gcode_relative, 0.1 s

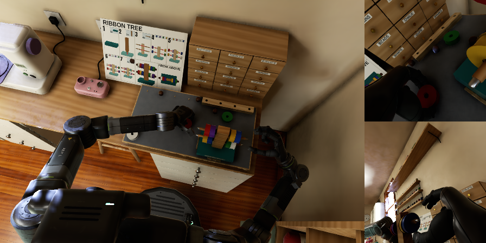R 401 -347 211, 7 100 0, 64 -4 77, 58, tips 15 10 124, 23 83 126, 6 83 125, -10 40 66, -21 39 60. L 488 -75 50, -4 -9 -100, -93 37 0, 42, tips 15 -18 124, 24 -74 125, 6 -75 125, -10 -40 63, -21 -40 57. Base. Camera 77 -132 1059, 38 7 -92, 18 -98 0

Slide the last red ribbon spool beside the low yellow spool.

T1 G91 G1 X0.0 Y0.0 Z0.0 A0.0 B0.0 C0.0 S58.6
T2 G91 G1 X-0.9 Y-0.3 Z9.3 A-0.4 B0.0 C0.0 S27.2
